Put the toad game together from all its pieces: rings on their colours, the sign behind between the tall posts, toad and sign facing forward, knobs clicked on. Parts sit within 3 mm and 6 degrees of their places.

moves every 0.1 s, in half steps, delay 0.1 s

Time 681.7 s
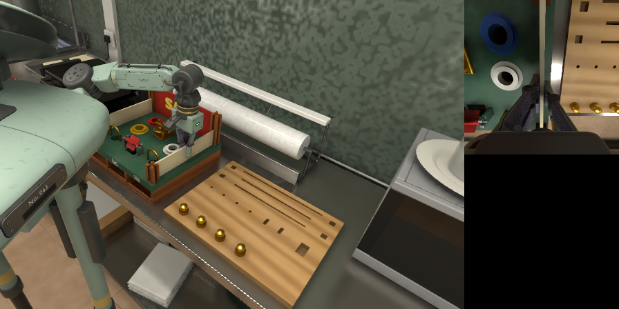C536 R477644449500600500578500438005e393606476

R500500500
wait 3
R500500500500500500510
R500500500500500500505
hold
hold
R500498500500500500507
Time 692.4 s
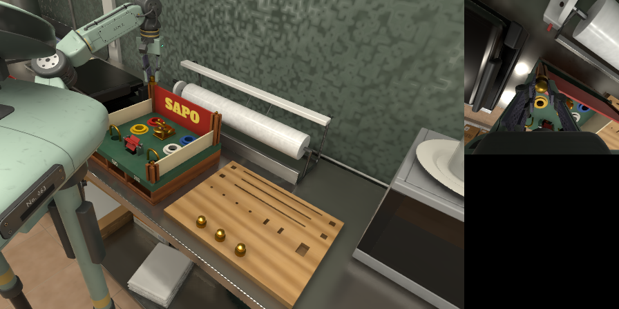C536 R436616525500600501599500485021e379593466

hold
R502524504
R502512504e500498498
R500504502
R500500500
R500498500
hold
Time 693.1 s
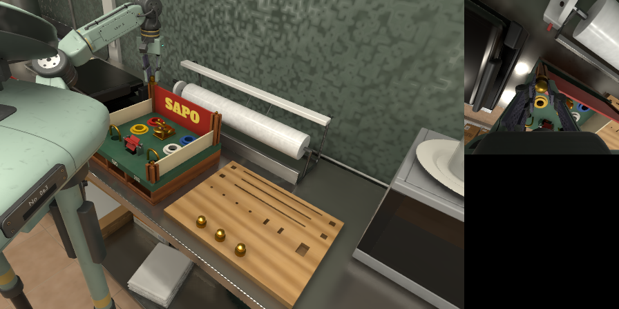C536 R436616526500600500599500485021e379592465

hold
hold
R500500498500500500510
R500500498500500500507
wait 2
R500500500500500500516
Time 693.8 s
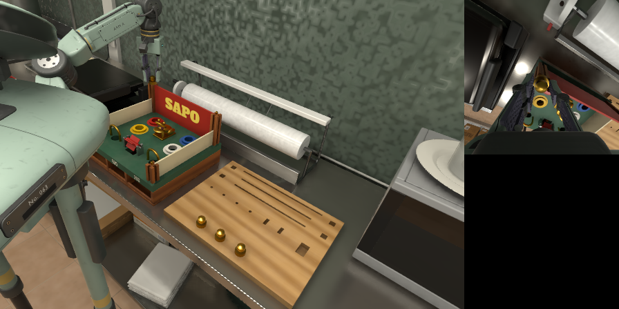C536 R436616525500600500599500485028e379592465

R500488500
R501474494
R499462472
R498458445500500500497
R499470417e459476469
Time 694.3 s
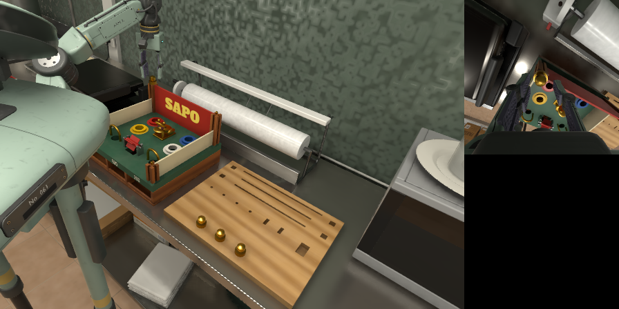C536 R436608519501600501599500485044e378589463

R501488400
R504504392
R509514388
R515520389e461510486
R518522393e472518499
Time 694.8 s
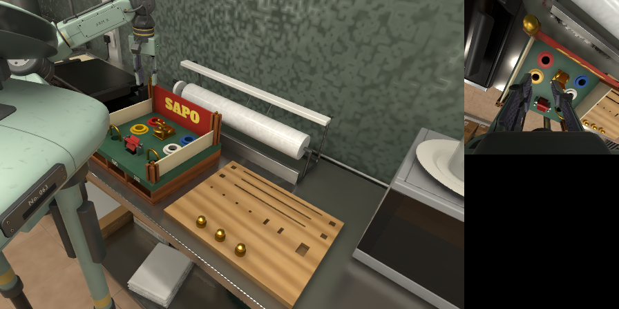C536 R437608493500600502599500486036e364587455

R522524392e480510496
R524524394e489502493
R530524393e503512510
R536524395496500500500e514508516
R539526400e526506521
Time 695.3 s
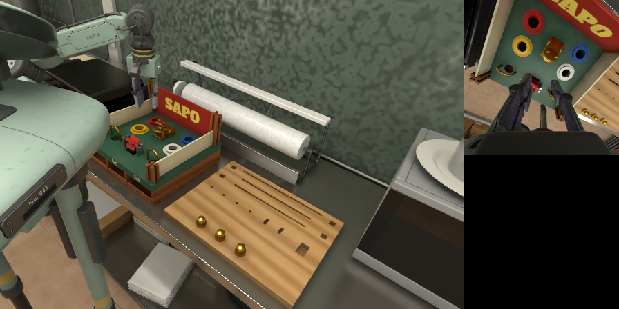C536 R444615464500600502599500485036e362589455

R541524400e541508529
R547524401e558510539
R553524401e574510541
R557524406498500500500e594514545
R559524408e604510538
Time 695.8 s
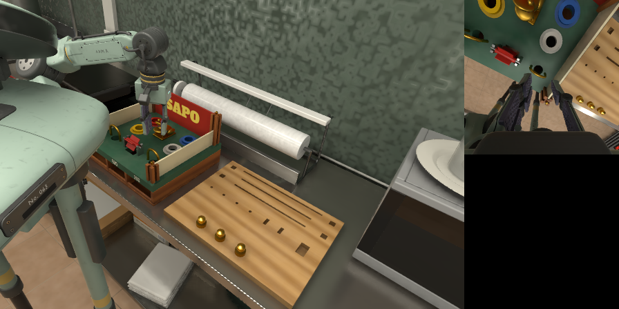C536 R459622435500600501599500486036e379591465

R563526408e615510531
R564526413e624514524
R570530413e631516515
R571532419e627516500
R573540422e627524494
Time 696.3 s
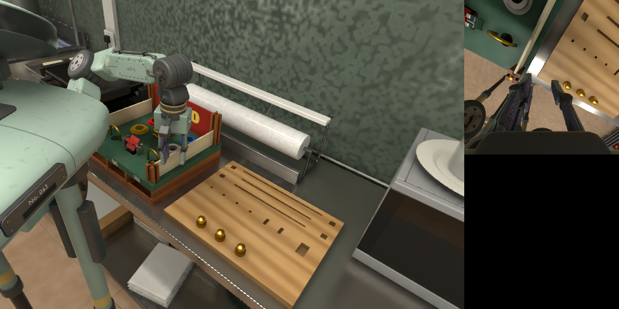C536 R477630411500600501599500486036e413594469

R571550427e610520486
R565562439e600530487
R554570452e585544492
R538572466e559542497
R522564482
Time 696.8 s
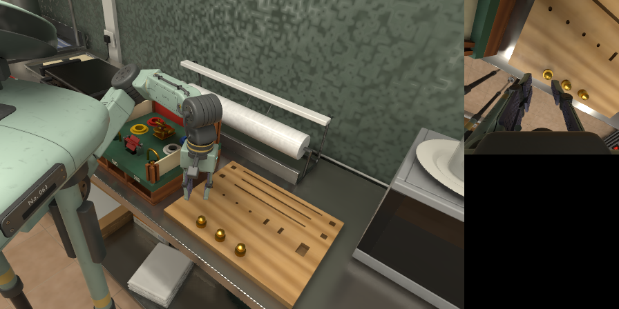C536 R492646396500600501599500486036e438602466

R511548493
R502528498
R500512500
hold
hold
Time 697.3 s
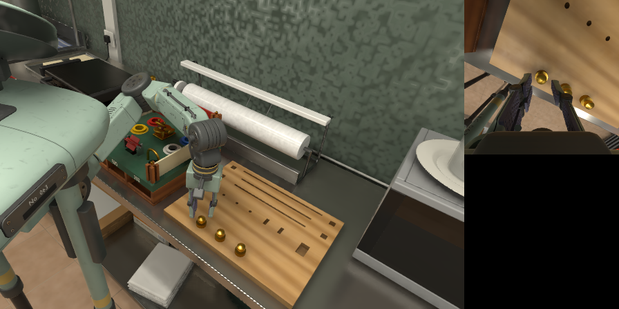C536 R493654395500600500599500486036e440605467

R500510500
R500520500
R500528500
R500532500500500500496
R500526500
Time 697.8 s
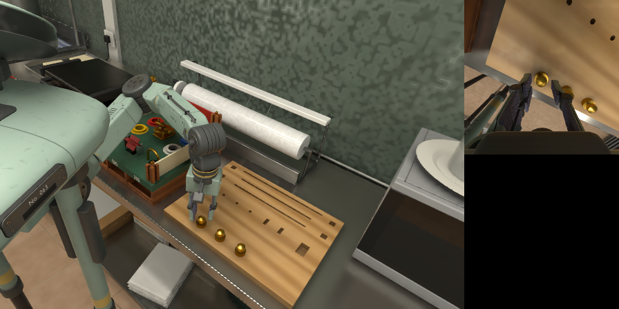C536 R493658395500600500599500486036e440608468

R500516500
R500508500
hold
hold
R500500500500500500478
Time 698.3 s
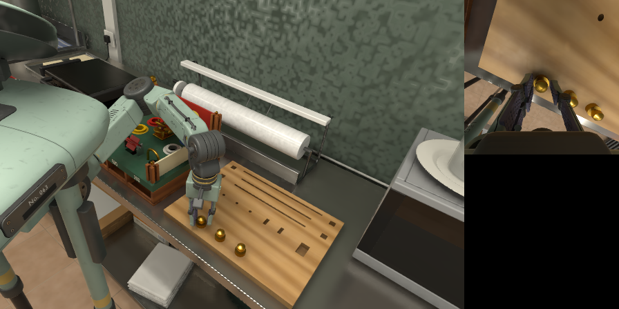C536 R493662395500600500599500486032e440609468

hold
hold
hold
hold
hold
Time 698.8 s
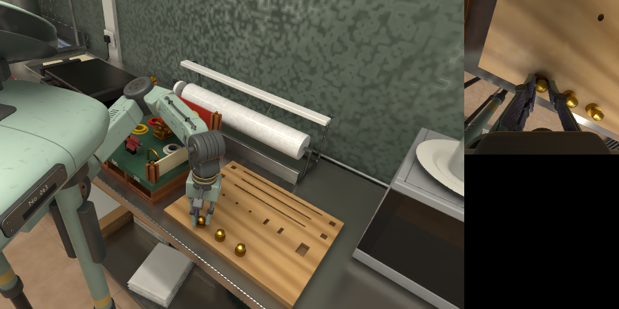C536 R493662395500600500599500486022e440609468

hold
hold
R500498502
R500486502
R499470506
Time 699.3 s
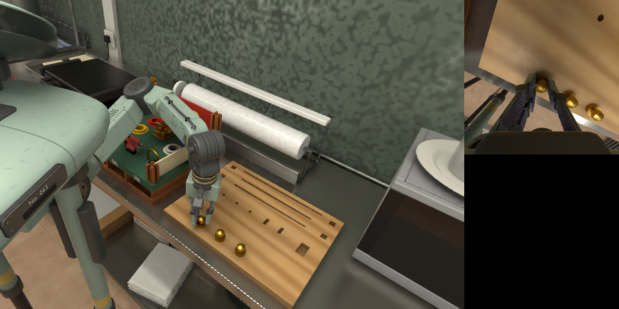C536 R493660395500600500599500486021e440608468

R502450522
R503432541
R505424563
R505426577
R507432585e456488511
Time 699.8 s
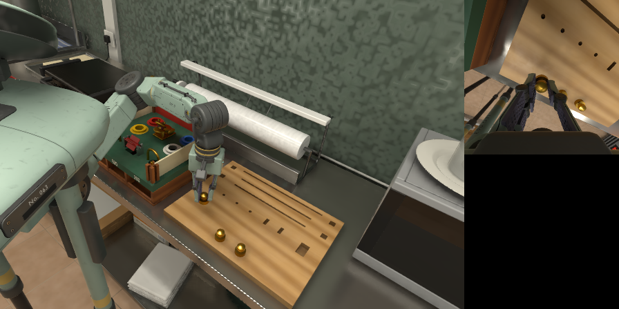C536 R494643409501600500599499486021e432605470

R506436589
R505438595
R506444593
R507444597e474486501
R507444595e467462490
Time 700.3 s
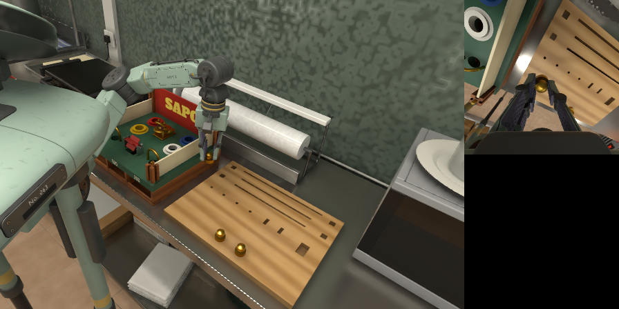C536 R496626434500600499599500486021e423603472

R507444595e473462487
R507446595e485470488
R507448597e488464483
R507452595e489454475
R508458591e495456473
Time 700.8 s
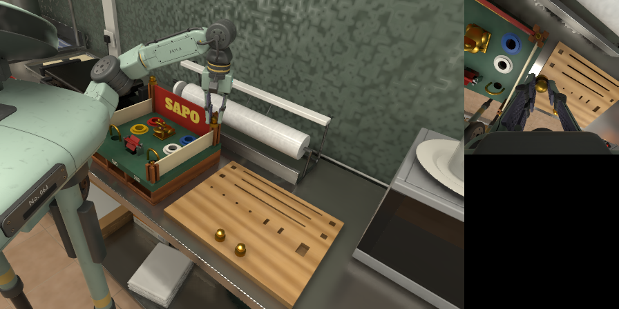C536 R497611460500600499599500485021e418593468

R507470585e502466478
R507492565e505486491
R505510543
R504522523
R501522506e499518512
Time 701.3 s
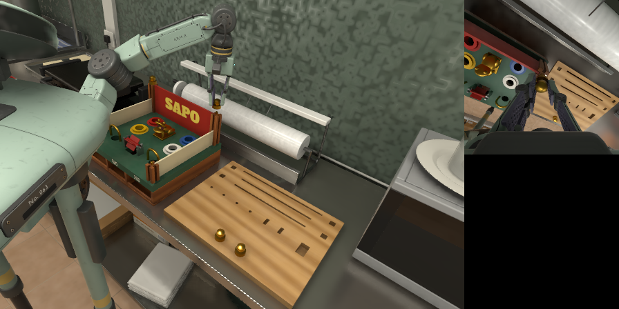C536 R498610476500600500599500486021e418590466

R500514500
hold
R500502500
hold
hold
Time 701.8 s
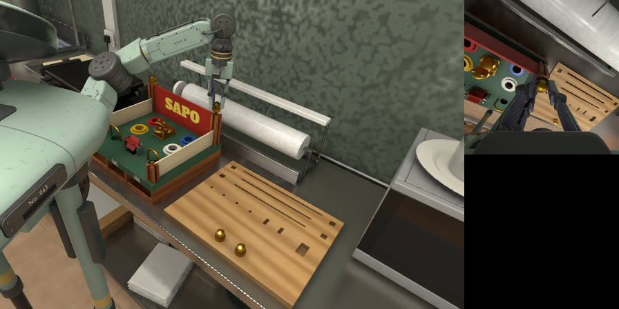C536 R498612476500600500599500486021e418592467

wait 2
R502502500
R502506500
R500510500
R498510500
R498510498
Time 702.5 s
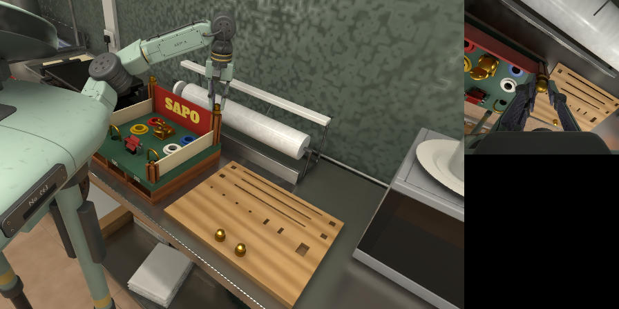C536 R498614476500600500599500486021e417593468

R500510498
hold
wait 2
R500506500
R502512500
R502518502
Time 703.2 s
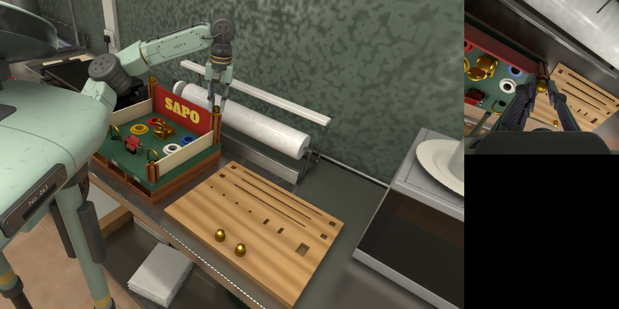C536 R498615476500600500599500486021e417593469

R502524502
R504532504
R504536504
hold
hold
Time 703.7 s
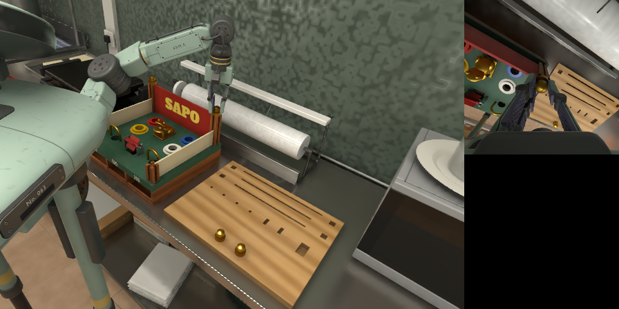C536 R498616476501600501599499486021e417594469

R502522502
R500512502
R500504502
R500500500
R500498500
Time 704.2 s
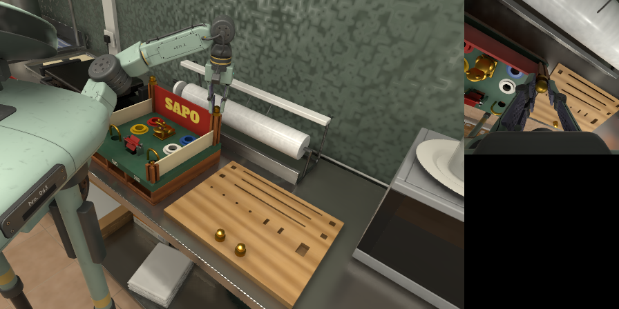C536 R498616476500600500599500486021e417594469

hold
hold
R500500498500500500510
R500500498500500500507
hold
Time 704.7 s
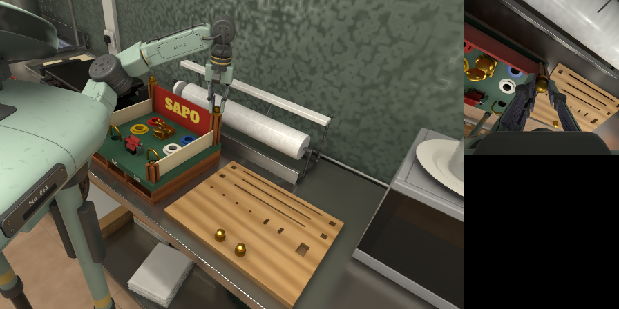C536 R498616476500600500599500486028e417594469

hold
R500498500500500500516
R500486500
R500474496
R500462478e508472483
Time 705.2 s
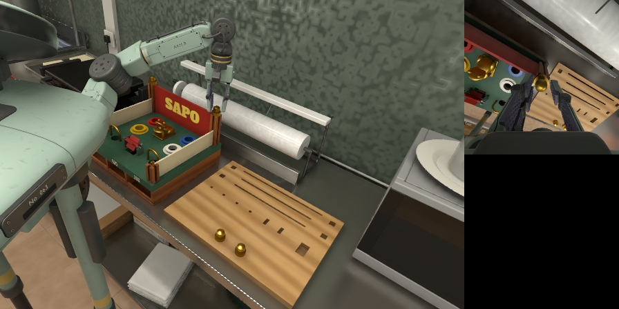C536 R498612475500600500599500486040e418593468

R503460458500500500496e505464476
R506476430e502470478
R508498408e503484488
R509516400e505494494
R509528398e510502499
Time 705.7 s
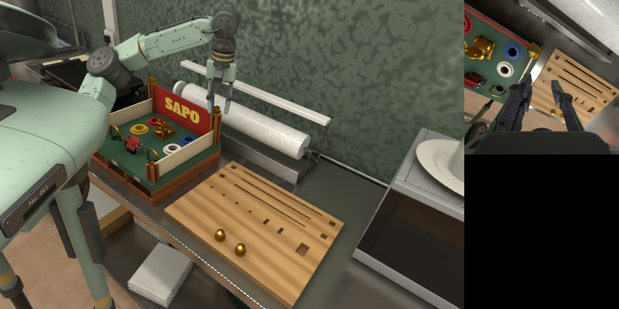C536 R500609453500600501599500486036e419586464

R510536396e525522509
R509540398e531524510
R509542400e532514502
R509542400498500502500e544524503
R509542400e551524498
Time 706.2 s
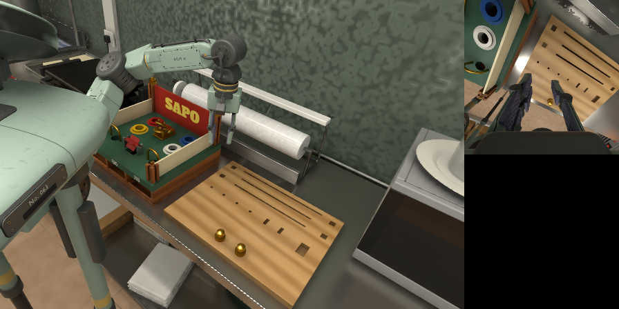C536 R503619428500600501599500486036e428591465

R511544403
R509544402e552516488
R509546404e562528489
R509554406
R508558412
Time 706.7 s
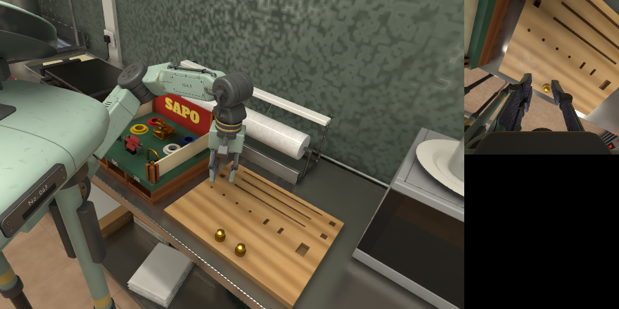C536 R506632401500600500599501486036e443596461

R507564420
R506570430e556544486
R505566452e547552495
R503558474
R499540488
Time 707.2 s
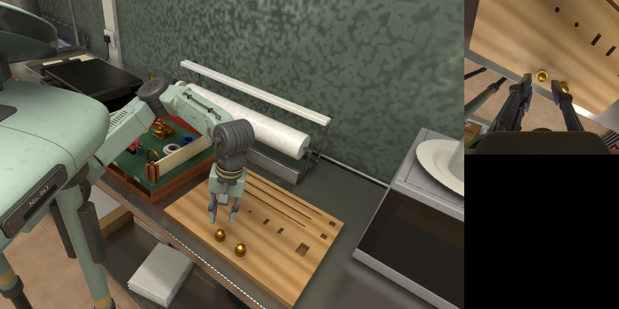C536 R507651385500600500599500486036e455604457

R500526496
R500512500
hold
hold
hold
R500510502
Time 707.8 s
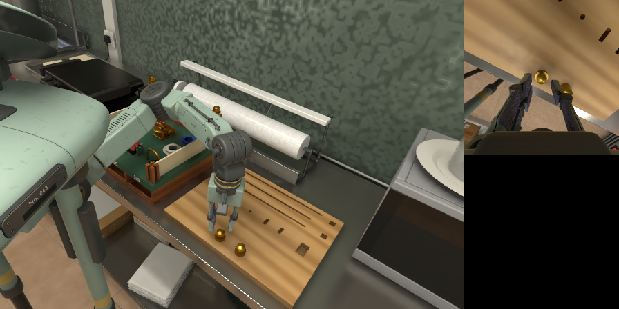C536 R507653384500600500599500486036e455606457

R500520502
R500528500
R500532500500500500496
R500528500
R500516500
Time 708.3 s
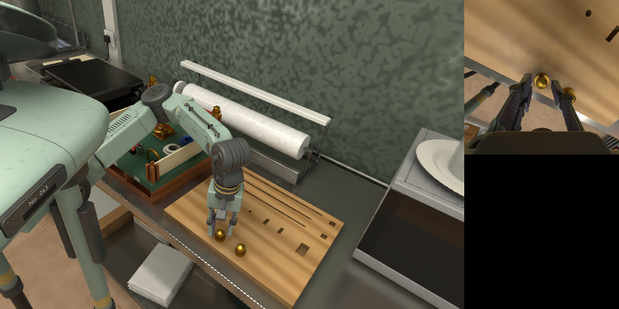C536 R507661384500600500599500485032e456609459

R500508500
hold
hold
R500500500500500500478
hold
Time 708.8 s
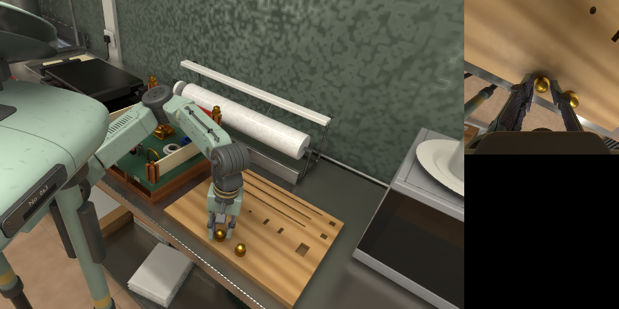C536 R507662385500600500599500486030e456610459

hold
hold
hold
hold
hold
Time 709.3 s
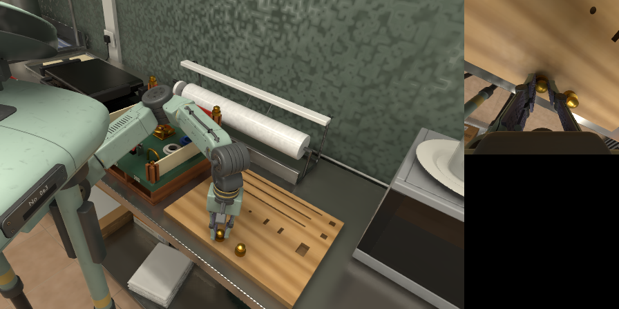C536 R507662385500600500599500485022e456610459

hold
R500496500
R500486500
R498470502
R493444505
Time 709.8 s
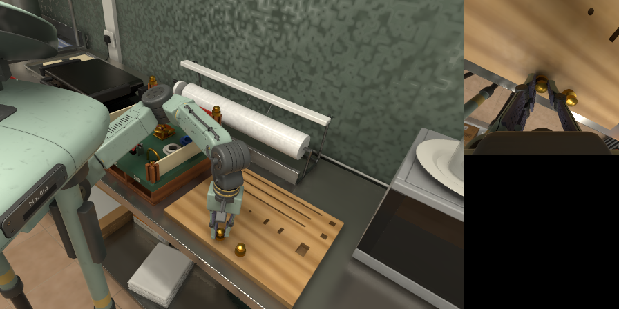C536 R507658385500600500599500485021e456608458

R489420509
R474406519e467458504
R460406530e454458511
R445418540
R432430551
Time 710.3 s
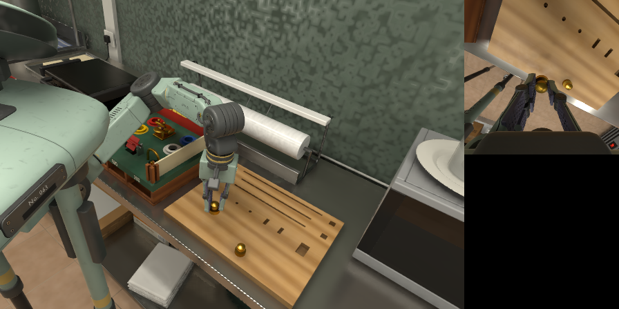C536 R496633393501600500599499486021e445599461

R423450558
R416462563
R414476565
R412484569e399512539
R412488569e384506531
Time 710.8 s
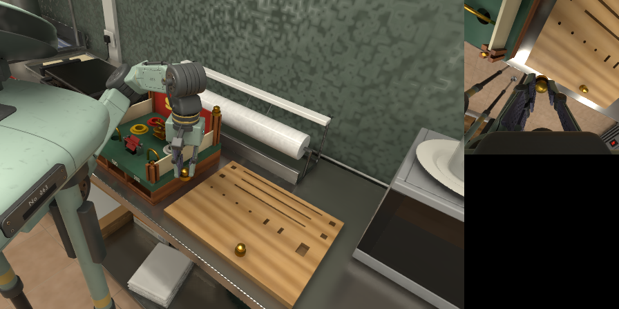C536 R475625408501600500599499486021e422601472

R412490567e377506520
R410490568e370510514
R412490569e361504498
R412490569e349496479
R410490568e343498464
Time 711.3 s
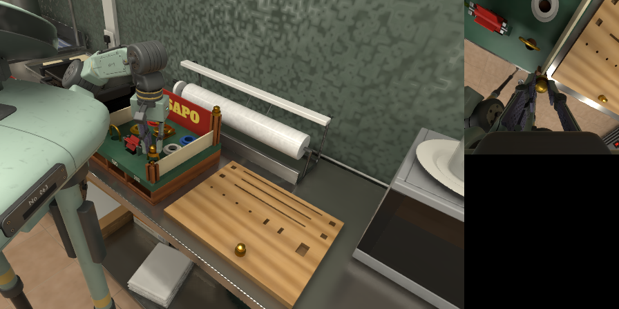C536 R451622427500600500599500486021e384602472

R412490567e358504454
R410490568e362506440
R412490567500500500500e372498423
R412488569e378488404
R412488569e395484396
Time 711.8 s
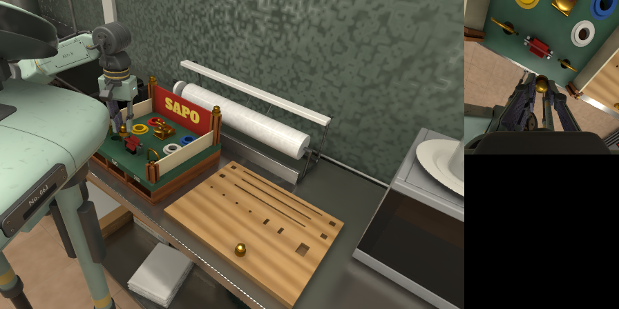C536 R426619445501600499599499485021e348602454

R412490569e415486398
R412494569e432488406
R410498570e445490413
R414506567e459500433
R420516564e470506446
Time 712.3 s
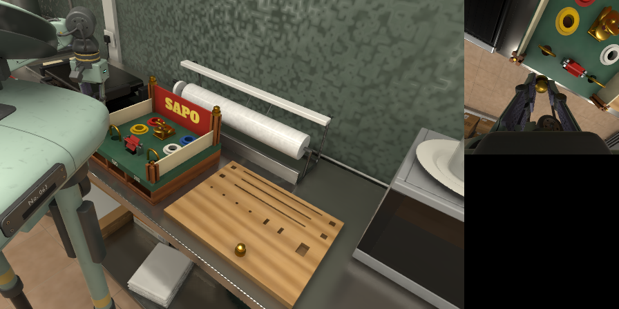C536 R402618463501600499599499485021e330601430

R440530550e477500451
R460540534e482502462
R482536516e488508483
R495526506
R500514502
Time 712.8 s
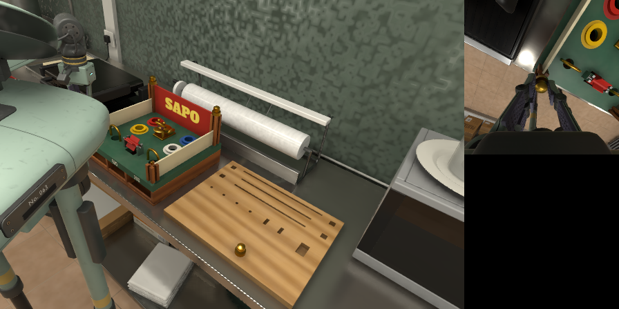C536 R392626471500600500599500485021e326602422

hold
hold
R500502500
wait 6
R502502500
R502502502
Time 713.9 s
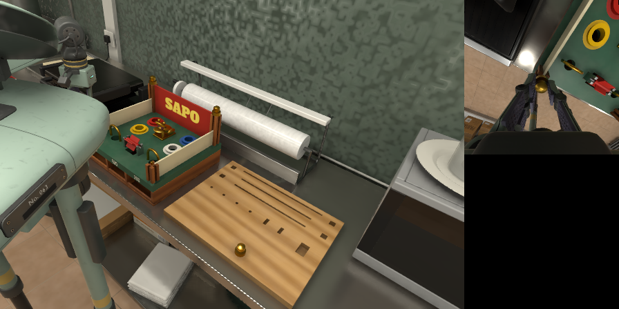C536 R392627471500600500599500486021e325603422

R502504502
R500508500
R500510500
R500510500
R500510500
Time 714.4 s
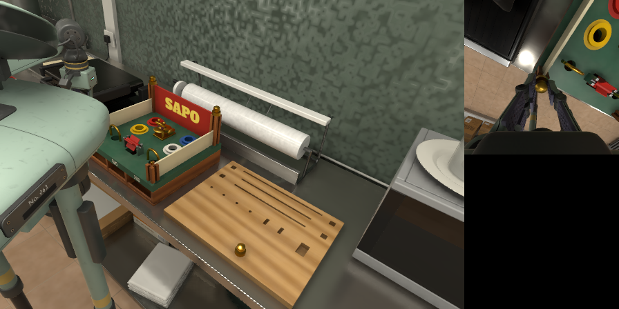C536 R392629471500600499599500485021e325604422

hold
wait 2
R500504500
R500510502
R500514502
R500520502
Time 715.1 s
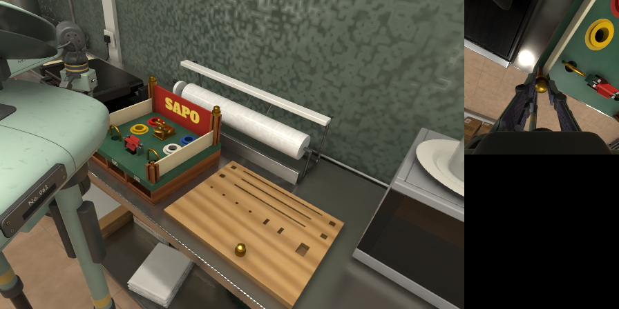C536 R392630471500600500599500486021e325605423

R500524502
R500526504
R500528504
hold
R500526504500500500500
